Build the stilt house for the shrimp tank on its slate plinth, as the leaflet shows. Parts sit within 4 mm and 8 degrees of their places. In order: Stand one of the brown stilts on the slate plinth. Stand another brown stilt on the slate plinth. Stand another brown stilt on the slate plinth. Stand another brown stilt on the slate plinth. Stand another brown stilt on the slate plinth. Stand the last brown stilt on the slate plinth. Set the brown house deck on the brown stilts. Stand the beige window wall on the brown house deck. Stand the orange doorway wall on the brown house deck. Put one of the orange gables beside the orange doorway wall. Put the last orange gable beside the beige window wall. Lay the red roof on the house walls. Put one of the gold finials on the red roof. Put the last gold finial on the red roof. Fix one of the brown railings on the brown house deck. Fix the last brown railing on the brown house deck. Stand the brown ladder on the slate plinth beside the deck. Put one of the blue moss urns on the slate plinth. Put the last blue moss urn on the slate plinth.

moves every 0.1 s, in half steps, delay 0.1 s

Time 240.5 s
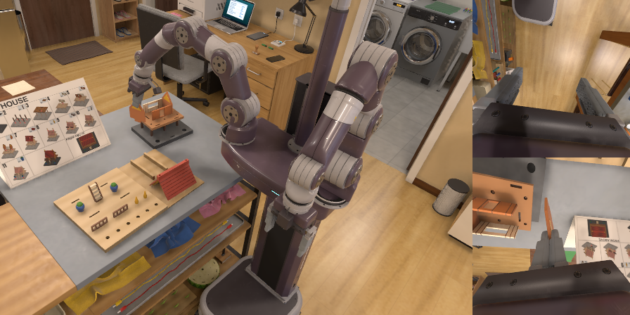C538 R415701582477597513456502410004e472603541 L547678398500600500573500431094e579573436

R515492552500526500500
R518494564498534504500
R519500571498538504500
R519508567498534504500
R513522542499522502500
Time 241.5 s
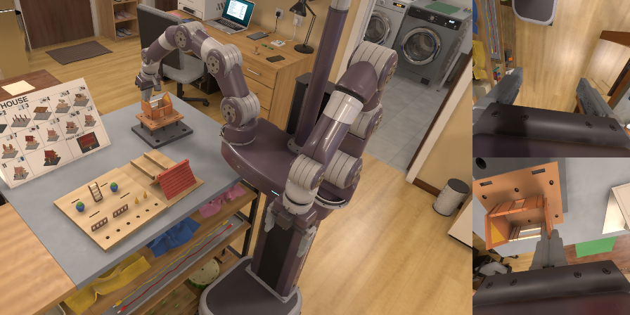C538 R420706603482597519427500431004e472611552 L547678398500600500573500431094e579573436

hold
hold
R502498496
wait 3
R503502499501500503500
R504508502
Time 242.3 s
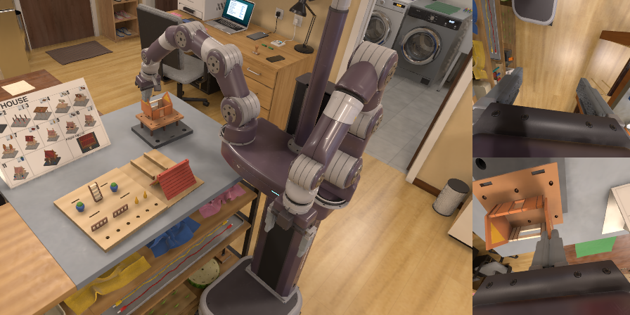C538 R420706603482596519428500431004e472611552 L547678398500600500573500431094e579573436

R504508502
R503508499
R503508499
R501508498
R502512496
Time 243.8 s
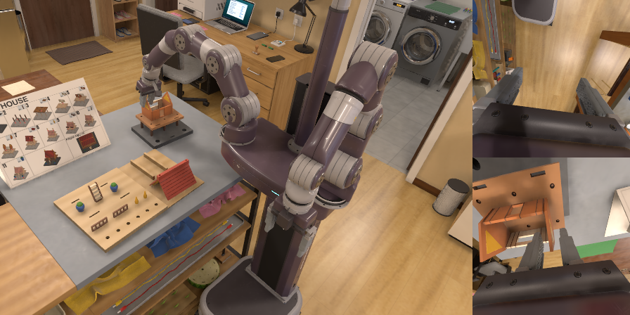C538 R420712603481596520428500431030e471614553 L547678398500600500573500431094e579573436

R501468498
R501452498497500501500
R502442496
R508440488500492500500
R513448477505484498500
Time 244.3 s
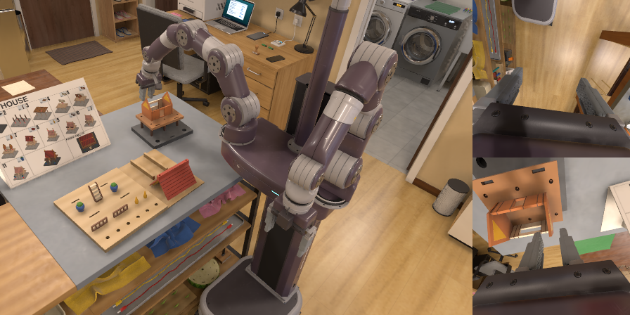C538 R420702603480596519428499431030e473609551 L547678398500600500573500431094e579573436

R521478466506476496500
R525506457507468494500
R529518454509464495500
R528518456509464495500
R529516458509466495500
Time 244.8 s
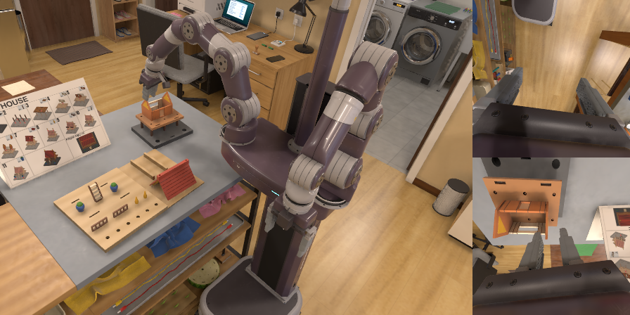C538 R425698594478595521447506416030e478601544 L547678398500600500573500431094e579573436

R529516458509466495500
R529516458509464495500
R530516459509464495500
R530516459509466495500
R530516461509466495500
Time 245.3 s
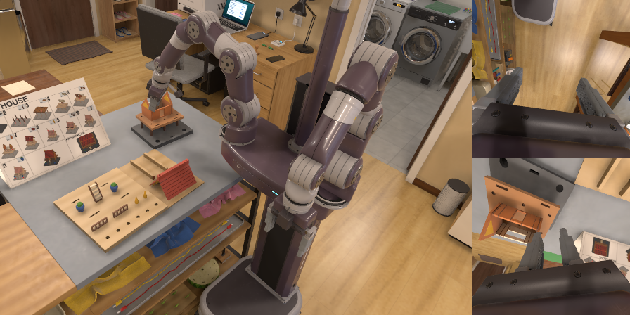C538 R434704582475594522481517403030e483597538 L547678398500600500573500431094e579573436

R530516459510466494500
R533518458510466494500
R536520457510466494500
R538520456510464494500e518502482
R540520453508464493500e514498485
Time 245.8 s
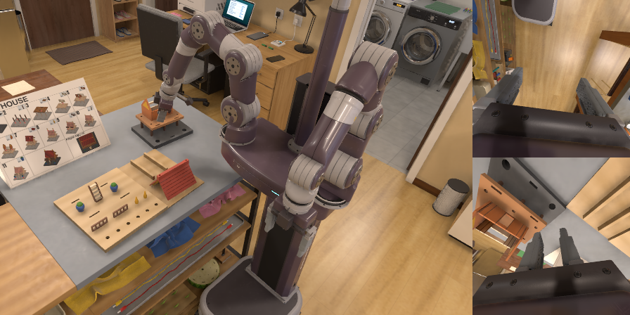C538 R441709572474594522511526404030e486596535 L547678398500600500573500431094e579573436

R542522449506466492500e497492496 Le499498497
R534520443502468496500
R522520435495468502500
R515518423487468505500
R513514413479472508500
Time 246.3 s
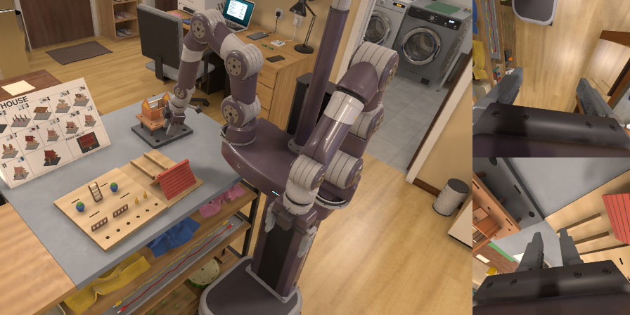C538 R450714557470594517542529414030e485594534 L547678398500600500573500431094e579573436

R514510409474474508500
R518508407472474507500
R521504408471474506500
R523500409471476504500
R526500413471476504500
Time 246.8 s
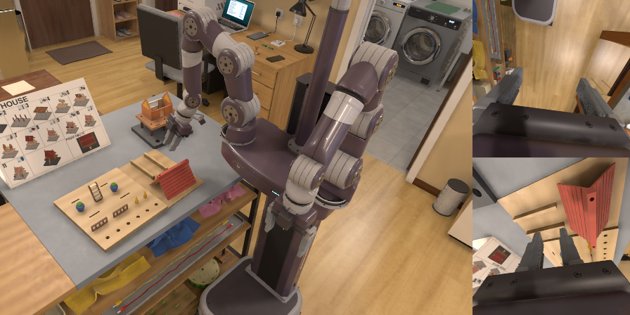C538 R454717533464592488562514423030e479595537 L547678398500600500573500431094e579573436

R526504417471478504500
R519514441479484503500
R513524468488490501500
R506520487
hold
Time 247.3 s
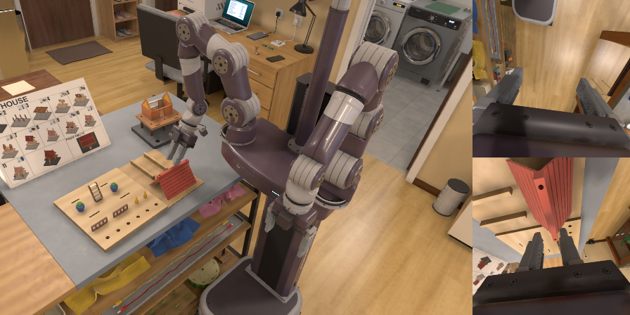C538 R460720515466587464574501433030e473601541 L547678398500600500573500431094e579573436

hold
hold
hold
hold
R502500501
hold
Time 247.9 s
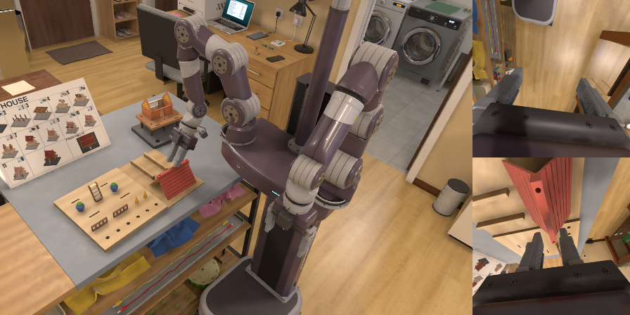C538 R460721515466587464574501433030e473603541 L547678398500600500573500431094e579573436

hold
R500516500
R499532502
R501532503
R502526501
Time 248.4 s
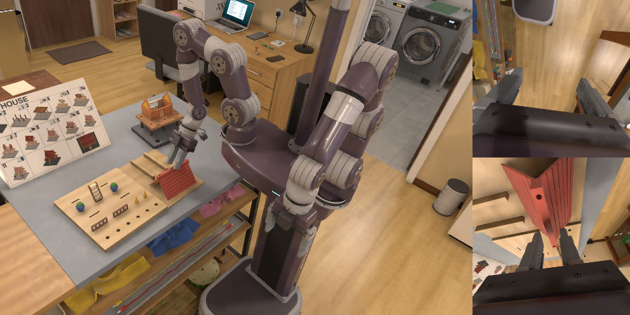C538 R460726515466587463574501433030e470609543 L547678398500600500573500431094e579573436

R500514500
R503504499500500500500
hold
hold
R500498500500500500470
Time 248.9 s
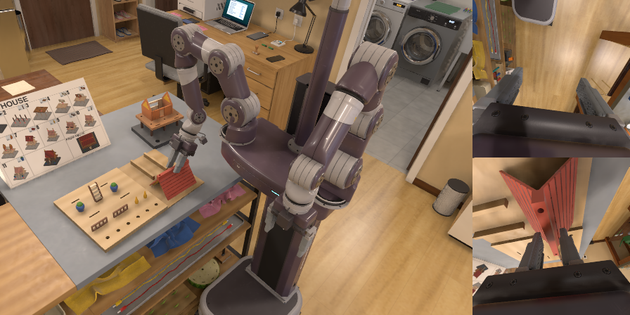C538 R460729515466587463574501433030e470611544 L547678398500600500573500431094e579573436

hold
R501498498
hold
R501496498
R502484501
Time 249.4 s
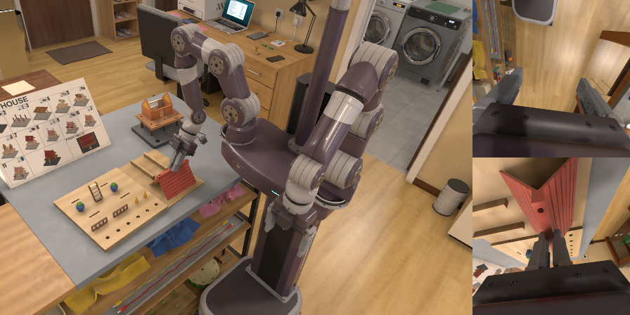C538 R460729515466587463574501433012e469611544 L547678398500600500573500431094e579573436

R502468501
R503442499
R501416498
R501400498e568400450
R501392498e587400437 Le500500500
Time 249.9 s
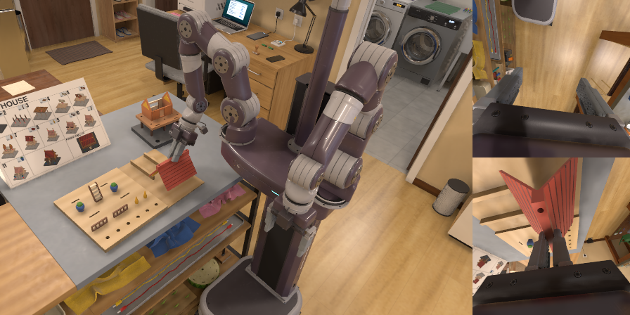C538 R460714515466587463574500433012e475598540 L547678398500600500573500431094e579573436

R500390500499500502500e600408430
R499390502e605424424
R494394513e600444430 Le499498497
R490402531e585468443
R482434562500502500500e541492479
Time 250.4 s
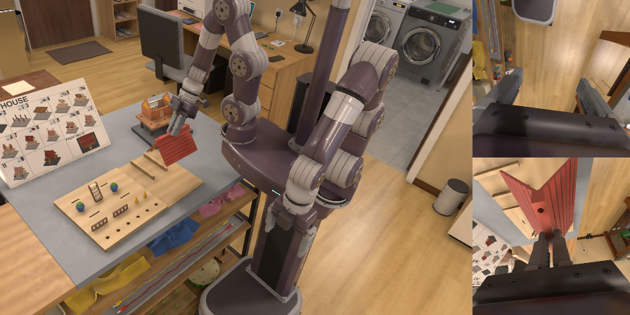C538 R459685517466586463574501433012e502575521 L547679397500600500573500431094e579572435

R472464591
R466486604500502500500
R464496609500504500500
R466500608
R468500604
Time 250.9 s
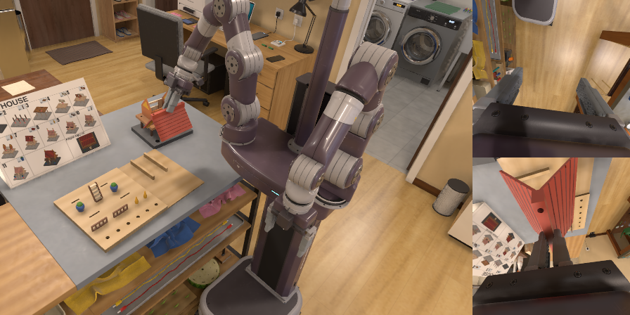C538 R451678545465586463573500432012e500577530 L547678398500600500573500431094e579573436

R467498606502504501500
R467498606
R468500604500504500500
R467500606
R467500606502504501500
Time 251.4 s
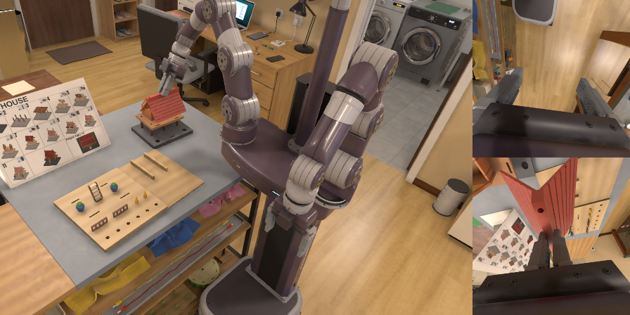C538 R442678574465586464572499430012e492587548 L547678398500600500573500431094e579573436

R468500604
R468498604502504501500
R468500604
R469510603
R469526594501504503500
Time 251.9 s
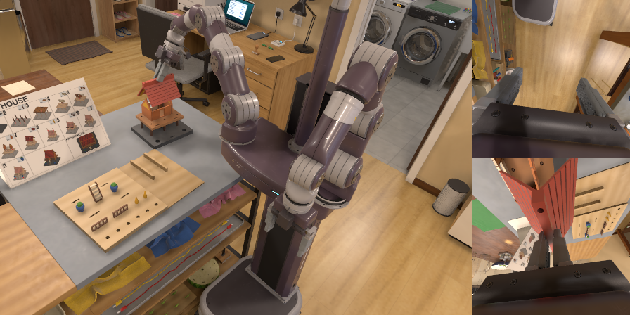C538 R433679602465587464570499429012e485605566 L547678398500600500573500431094e579573436

R479556568
R490580535
R497570512
R500546500
R502522496
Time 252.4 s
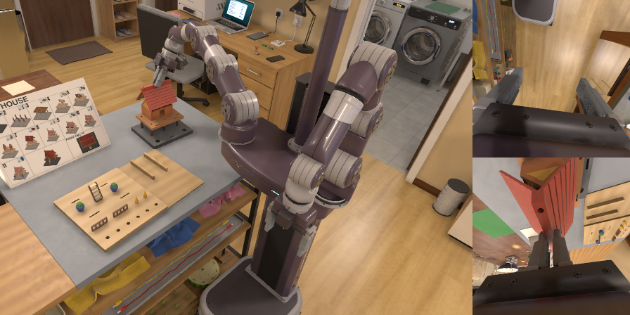C538 R430694612464586465569500428012e482621574 L547678398500600500573500431094e579573436

hold
hold
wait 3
R502496496
hold
R502496496
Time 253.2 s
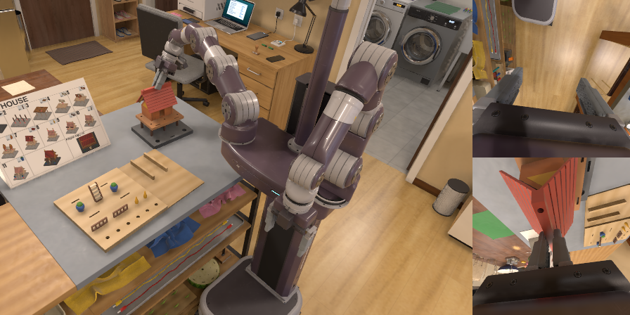C538 R430696612464586465569500428012e482622575 L547678398500600500573500431094e579573436

hold
hold
R503502495
R502508492
R501508494
R502506496
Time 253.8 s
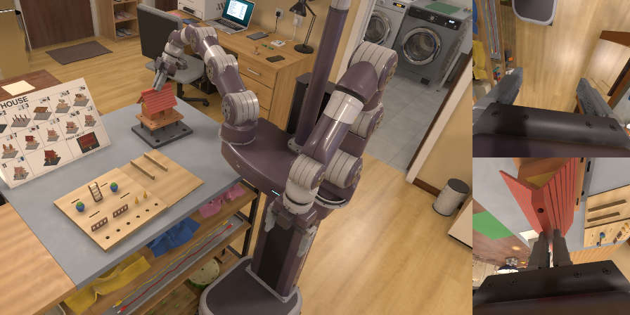C538 R430698611464586465569500428012e481622575 L547678398500600500573500431094e579573436

R502506496
R501508498
R501512498
R501514498
R501508498
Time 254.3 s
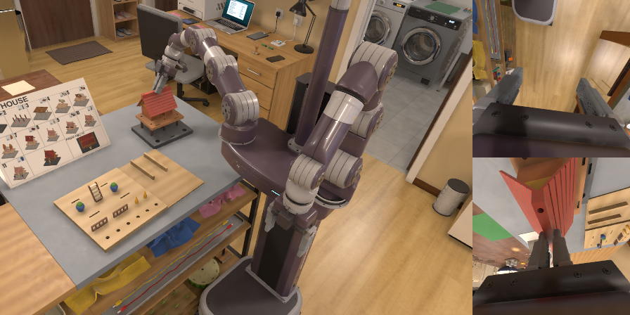C538 R430702611464586465569500428012e481624575 L547678398500600500573500431094e579573436

hold
hold
R502500496500500500514
hold
hold
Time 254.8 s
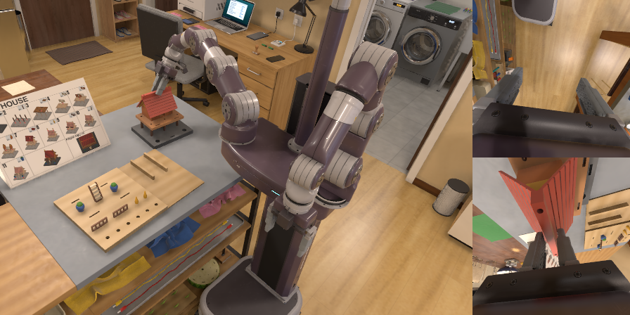C538 R430702611464586465569500428026e481625575 L547678398500600500573500431094e579573436

hold
R501492498
R501482498
R501470498
R501460498
R493450492499500502500
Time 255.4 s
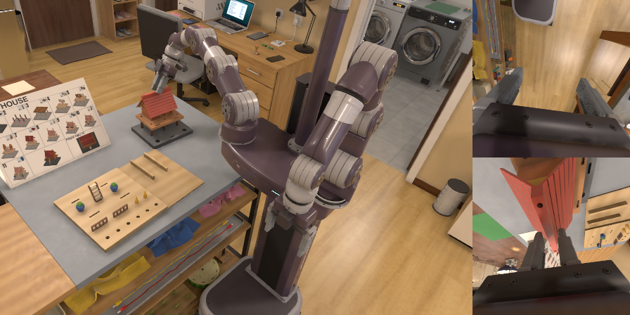C538 R430698611464586465569500428026e482622574 L547678398500600500573500431094e579573436

R479442483496502505500
R457442469490506511500
R430454451487510518500
R411464440484514524500
R406468438481516526500
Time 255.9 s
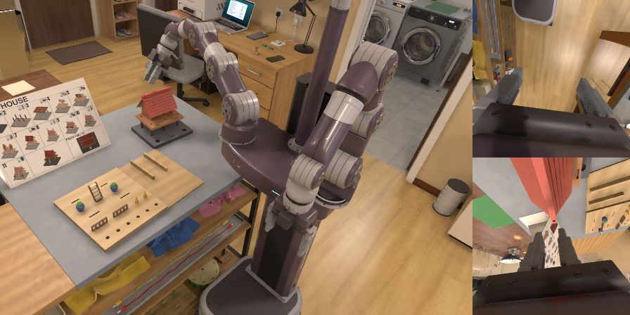C538 R418684603453579462565501424026e479615569 L547678398500600500573500431094e579573436

R407466438481516526500
R407464438481516526500
R409462439479518525500
R410460442481520526500
R414460444481522526500
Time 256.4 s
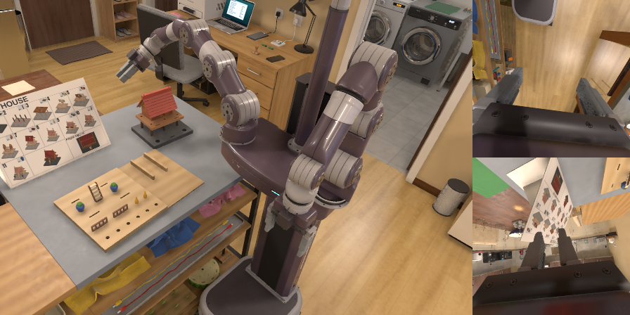C538 R395676589433561458553501415026e473613564 L547678398500600500573500431094e579573436

R418460448480524524500
R422464450479526521500
R425466453481526522500
R431472454482528520500
R438478457482530516500
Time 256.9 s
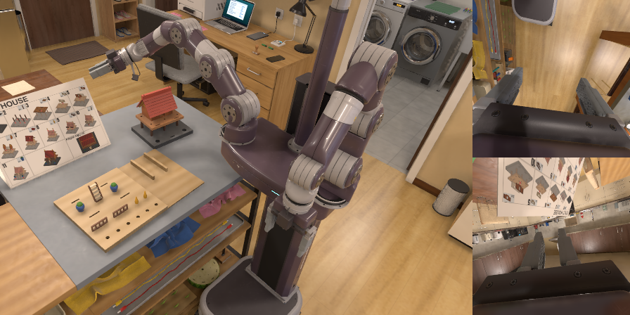C538 R372666575414537466534493406026e466610555 L547678398500600500573500431094e579573436

R446488459482532509500
R453496460482534505500
R463510460482534500500
R475524459482532496500
R486536456485532490500
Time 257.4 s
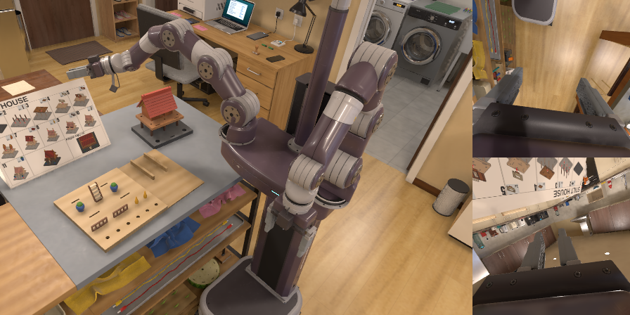C538 R357664564404526488506479403026e461608543 L547678398500600500573500431094e579573436

R495546451485532484500
R507554448485530480500
R518560442485526475500
R527564438486520473500
R534566432484516473500
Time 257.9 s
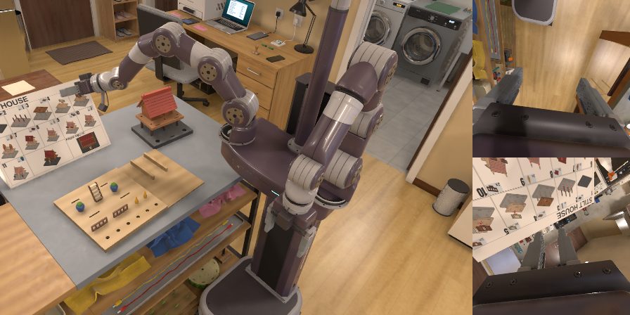C538 R357680549410543511473466410026e456607526 L547678397500600500573500431094e579573436

R540566426482514472500
R545564419483510470500e488492459 Le500502500
R549560415481506471500
R552556414478504472500
R556554414478504472500
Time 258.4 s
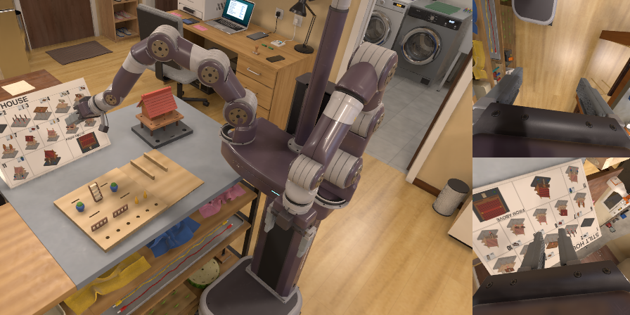C538 R368698528426567510454461420026e454605515 L547678397500600500573500431094e579573436

R560550416478504472500
R565548418479506470500
R571546421481508469500
R574542422483510470500
R580540425484512468500
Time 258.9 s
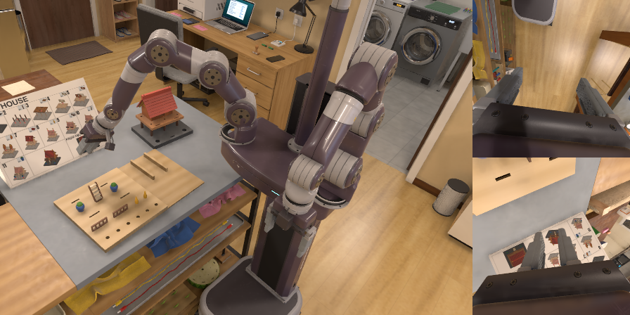C538 R383711507445584500441461429026e454605508 L547678397500600500573500431094e579573436

R584538429486514469500e509506462
R587534433489516468500e512508461 Le501500498
R591530439493518468500
R593528449496520467500
R583526464500520471500
